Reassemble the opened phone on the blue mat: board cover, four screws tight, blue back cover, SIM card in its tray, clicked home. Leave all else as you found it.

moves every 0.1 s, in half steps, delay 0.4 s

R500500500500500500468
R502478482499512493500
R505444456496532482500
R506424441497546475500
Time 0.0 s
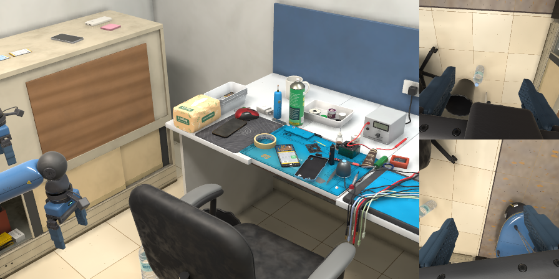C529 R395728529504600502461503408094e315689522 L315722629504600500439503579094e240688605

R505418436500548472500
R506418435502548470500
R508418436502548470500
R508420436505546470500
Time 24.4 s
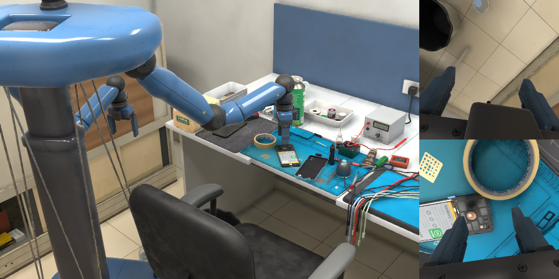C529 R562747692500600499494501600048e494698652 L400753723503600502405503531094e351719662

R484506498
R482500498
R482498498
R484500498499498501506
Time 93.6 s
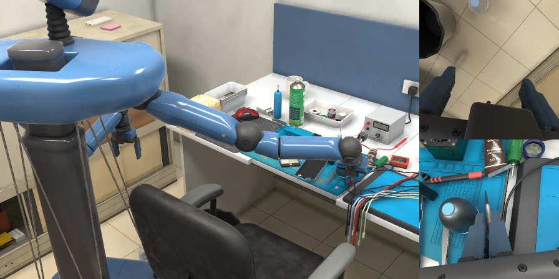C529 R617746626528576558590500456009e522697605 L400780723503600502405503531094e351746661

hold
R500492500 L500494500
R500484500e503480500 L500484500e500486500
R500474500e503466500 L500474500e500472500
R499464499e501460499 L499466501e500464500
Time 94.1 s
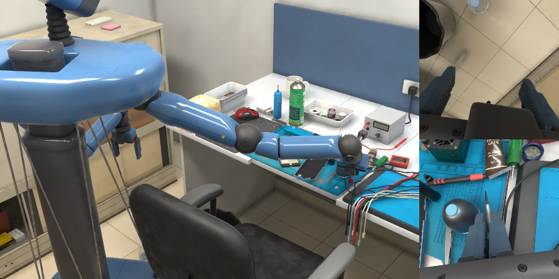C529 R617746626528576558590500456009e522697605 L400780723503600502405503531094e351747662

R499458499e500460500 L497460500e500460500
R499450499e500456500 L500450500e501458501
R500446500e500456500 L500446500e503456503
R500452500e500456500 L500452500e501458501
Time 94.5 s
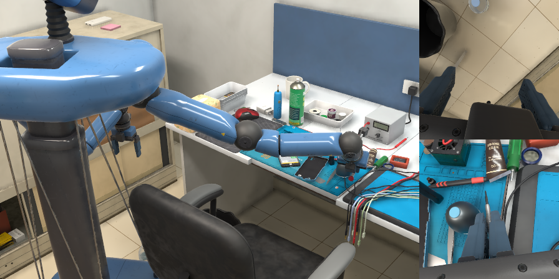C529 R618741626528576558590500456009e522692605 L400776723503600502405503531094e351741662

R500458500e500458500 L500458500e500458500
R497458500e500458500 L500460500e500458500
R497454500e500456500 L500456500e500458500
R500454500e501454499 L499454499e500458500
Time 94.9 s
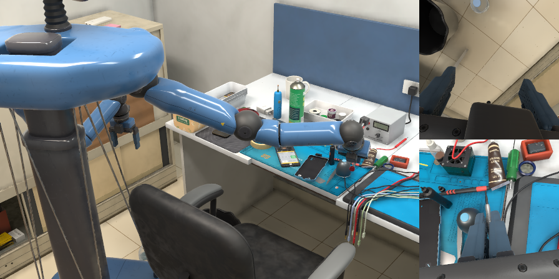C529 R618730626528576558590500456009e522682605 L400765723503600502405503531094e352732662

R500458500e503454500 L499458499e500458500
R500456500e500456500 L500456500e500458500
R500458500e500456500 L500458500e500458500
R499456499e500456500 L500456500e500458500
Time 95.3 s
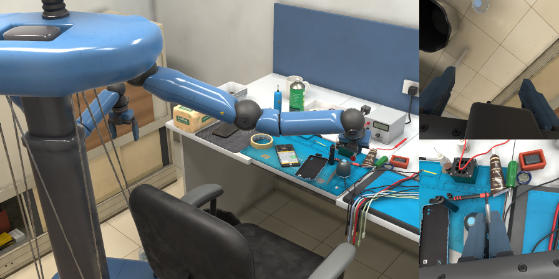C529 R618721626528576558590500456009e522673605 L400755723503600502405503531094e352722662

R499456499e500456500 L500458500e500458500
R500454500e500456500 L500456500e500458500
R499458501e501456501 L499460499e500460500
R499458501e500456500 L500458500e500458500
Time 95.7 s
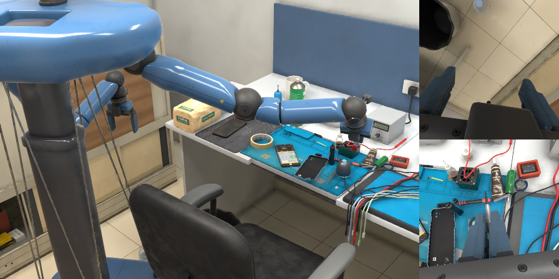C529 R618711626528576558590500456009e522663605 L400746723503600502405503531094e352713662

R500458500e500456500 L500458500e500458500
R500458500e500456500 L500458500e500458500
R499460499e500456500 L500460500e499458499
R499466499e500454500 L500466500e497458497
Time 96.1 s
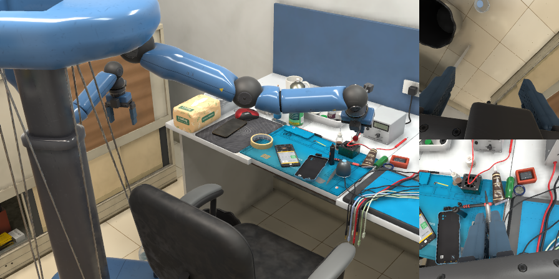C529 R618702626528576558590500456009e522653605 L400736723503600502405503531094e352703662

R500476500e501464499 L499476499e497470497
R500486500e501482501 L499488499e499486499
hold
hold
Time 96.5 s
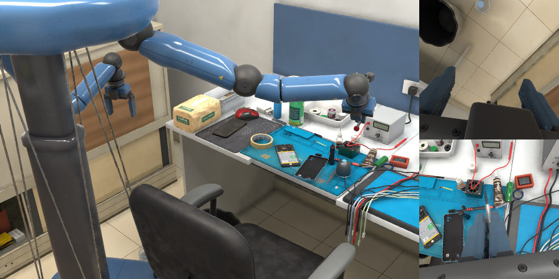C529 R618693626528576558590500456009e522644605 L400727723503600502405503531094e352693662

hold
hold
hold
R491484537490478482500 L499498501
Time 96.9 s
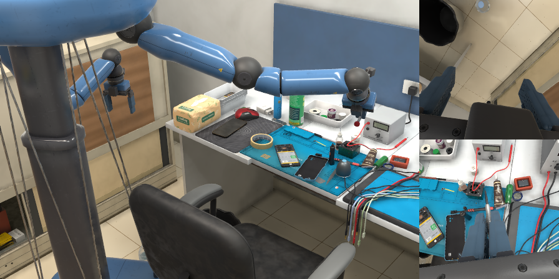C529 R618691626528576558590500456009e522642605 L400725723503600502405503531094e351692661

R484470575482458464500
R479464596478450457500
R478456606475442449500
R475454614472438446500
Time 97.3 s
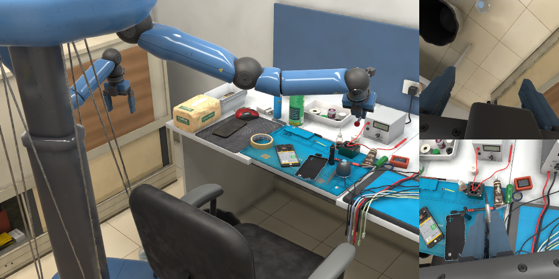C529 R617689628529577558592494462009e521645607 L400725723503600502405503531094e351692661

R473454616469436446500
R469458614468436445500
R462466610468436445500
R454478607467436449500
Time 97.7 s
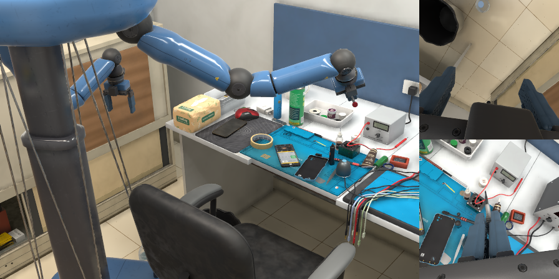C529 R612681651533576556590456507009e515656619 L400725723503600502405503531094e351692662

R445490601466436454500
R434504596468438459500
R421516588469438463500
R413524585469438463500
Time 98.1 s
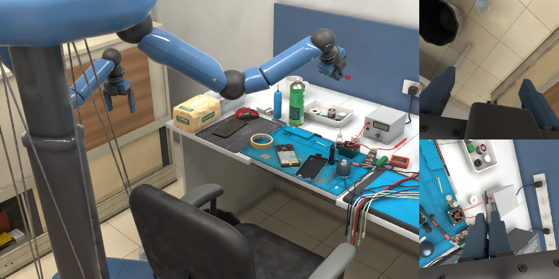C529 R604673676538575554549434557009e510662632 L400725723503600502405503531094e351692662

R409530584471438464500
R406534578471436464500
R403536573471436464500
R400536567471436464500
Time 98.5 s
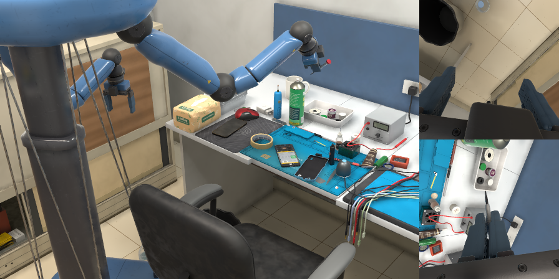C529 R587676696535577553496445584009e501669641 L400725723503600502405503531094e351692662

R396536560472434463500
R391538551472432463500 L509498497496488496460
R388538543471430462500 L526496492485458481460
R387538536472430460500 L540496489475434471460
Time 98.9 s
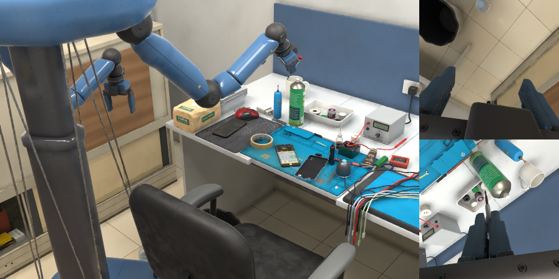C529 R566684713532580551444473578009e488677647 L400725723503600502405503531094e351692662

R384540533473430462500 L544496488468426470500
R382540526473428462500 L544494488462426473460
R381538519472426460500 L544492488456428476465
R380536509474424459500 L544490488451430478500
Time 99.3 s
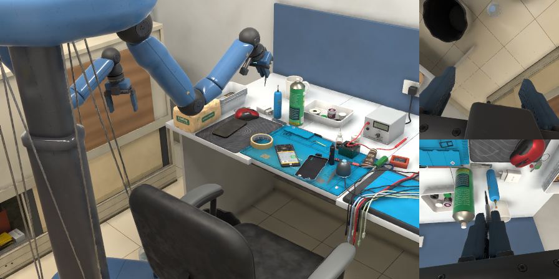C529 R541693723530582550409509539009e472685648 L405725722516599494401516502084e351691663

R381534499474420453500 L543490489448432481500
R381534490474414450500 L543490489445436484500
R379532482472412449500 L543490489439440487500
R381528473474412447500 L543490489434444489500
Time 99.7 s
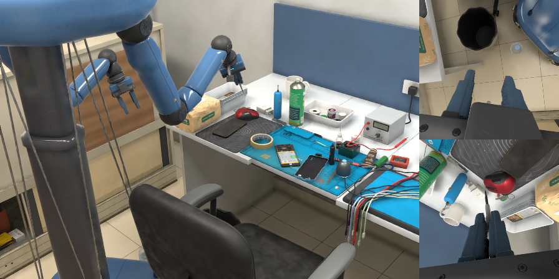C529 R515701727528583548411541481009e457691642 L414723719541589479421523444035e350691665

R386524466474414447500 L543488489431448492500
R396520459474414447500 L540488489427452494500
R410514457476414447500 L540488489425456495500
R420510453478414446500 L541488490422460498500
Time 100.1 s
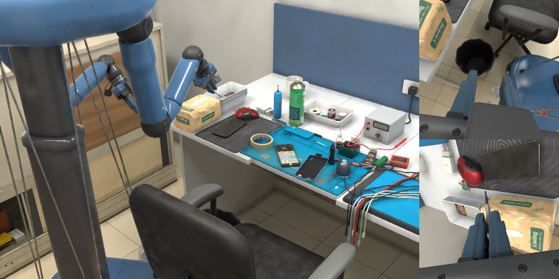C529 R488708723528582550463557427009e444696628 L424721717562570466457495410035e349690667

R426506447478416446500 L541488490421466499500
R428504444479416445500 L538486490418472499500
R430502443481416443500 L537486492417478501500
R441502451483430452500 L537486492415484502500
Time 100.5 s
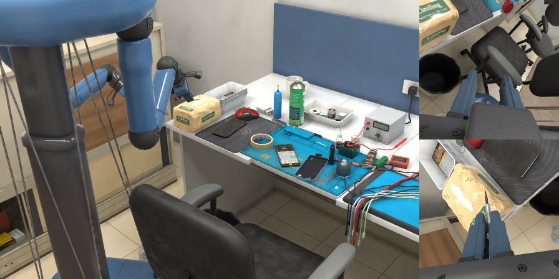C529 R468712713529580553539541418009e438696609 L433719714578545456486444418035e350689669

R468502476490464473500 L537488492414490503500
R492502494 L531490495428496504500
L516494499463498502500
R501500501500500503500 L503498500490500501500
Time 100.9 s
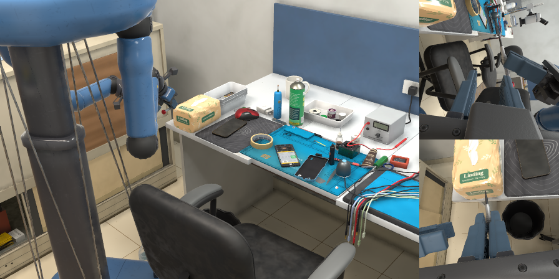C529 R453712701527576559589504454009e442692591 L442716712586515451498406467035e353687674

L499500499500500500500
L499498499
hold
L501500499500500500493
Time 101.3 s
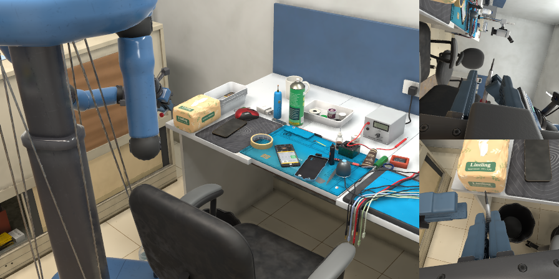C529 R452713701527576559591500458009e443691590 L446715712587500450500400500035e357684677

L514498492
L531496483500502500500
L538494479
L537494478503502500496
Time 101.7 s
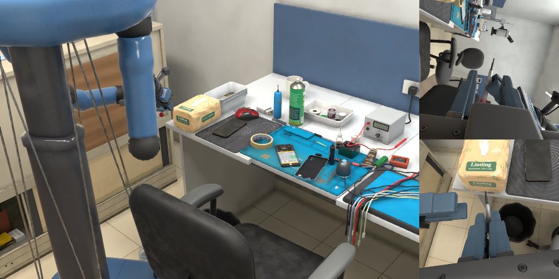C529 R452712701527576559591500458009e443691590 L446714712587500450500400500035e357684677

L530496482
L524498488
L514500492
hold
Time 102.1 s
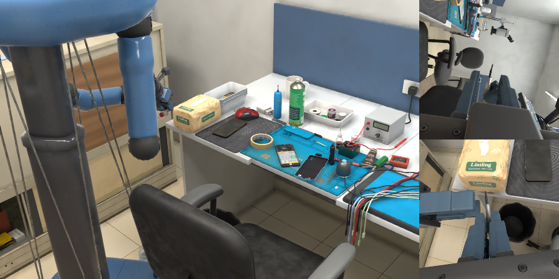C529 R452713701527576559591501458009e443691590 L453714707586500449500400499024e360684676

hold
L500500500500500500493
hold
L500498500
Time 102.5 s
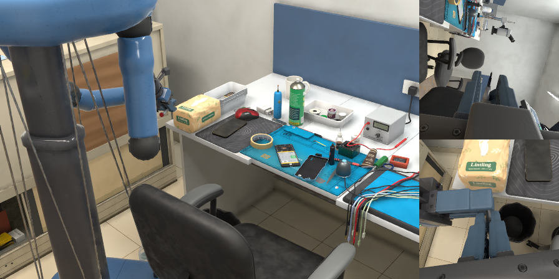C529 R452713701527576559591501458009e443691590 L457713706586501449500400499024e362684676

hold
L499500499500500500493
hold
L500500500500500500496
hold
L500500500500500500497
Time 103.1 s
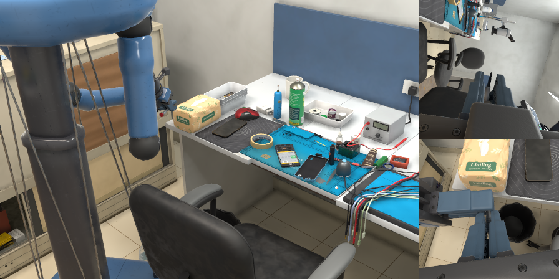C529 R452713701527576559591501458009e443691590 L457713706586501449500400499011e362684676

hold
L500498500500500500497
hold
hold
R500500500500500500523 L500500500
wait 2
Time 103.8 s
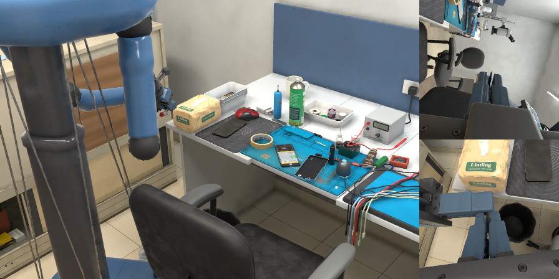C529 R452712701527576559591501458009e443691590 L457713706586501449500400499008e362684676

hold
hold
hold
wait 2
R499498499
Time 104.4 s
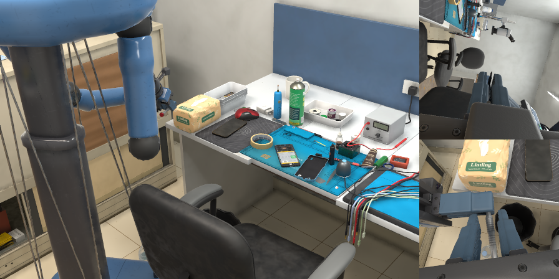C529 R452713701527576559591501458032e443691590 L457713706586501449500400499008e362684676

R494488489
R489476477
R489480474513500493500
R489494477528502486500
R489504477537502481500
R489510477540502481500
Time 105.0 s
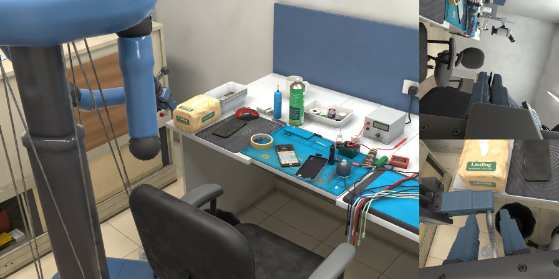C529 R450710698527576559591501458032e444691589 L457713706586501449500400499008e362684676

R490512479543500481500
R489510480543500481500
R487508479541500479500
R486506477541502479500
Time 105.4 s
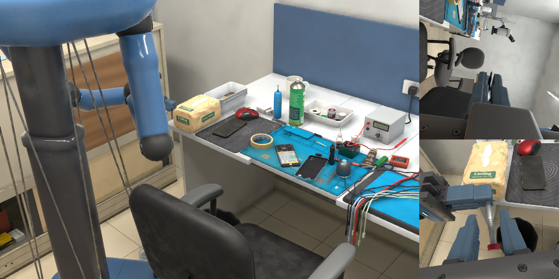C529 R448710693537555575590500456032e459683577 L457713705586501449500400499008e362684676

R490502484531500486500
R494498494
R500498497503502500500
hold
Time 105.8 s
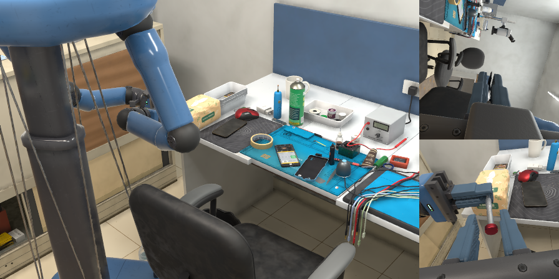C529 R446713688543523587590499456032e478680585 L457713706586501449500400499008e362684676

R500500500500500500500
hold
R500500500500500500494
hold
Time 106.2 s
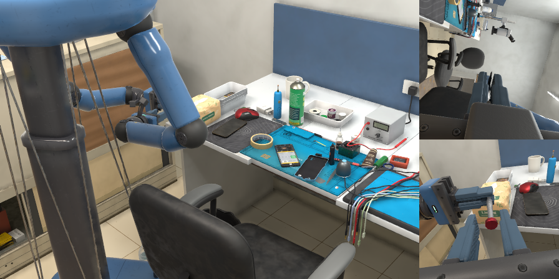C529 R445712687543516589590500456032e480681588 L457713706586501449500400499008e362684676

hold
hold
hold
hold
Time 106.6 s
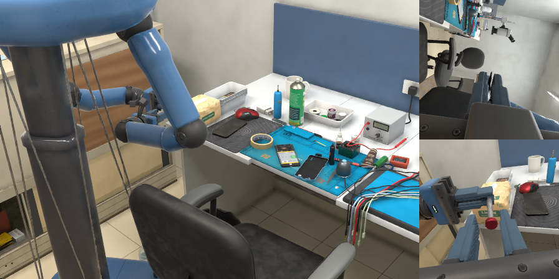C529 R445712688543516589590500456026e480681588 L457713706586501449500400499008e362684676

R504494510500500500474 L504494510
R508488520 L507490518
R511486523501500499512 L508488520
R512486524506498497500 L508488520
R515484524514498494500 L507490518
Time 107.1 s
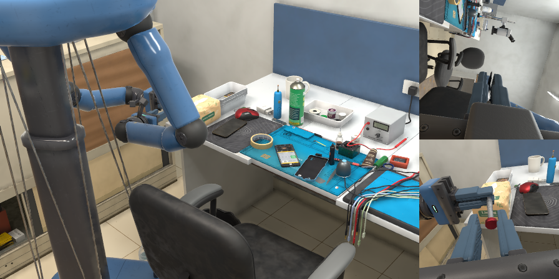C529 R445712688543516589590500456016e478681586 L457713706586501449500400499008e362683677

R515486521518498490500 L508490517
R507492513513498493500 L510488521
R501496504 L508488520
L506492511
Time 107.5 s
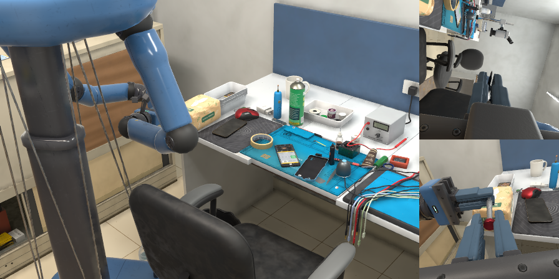C529 R448709694542511590590500457028e471681580 L459710711586501449500400499008e365680681

hold
hold
hold
R501500504
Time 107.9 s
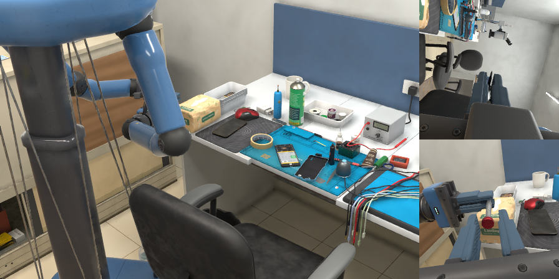C529 R449708695542505591591500458028e467682579 L461708715586501449500400499008e367676685

R503500509500502500500
R503500511500504500500
R503500511501504499500
R501500507
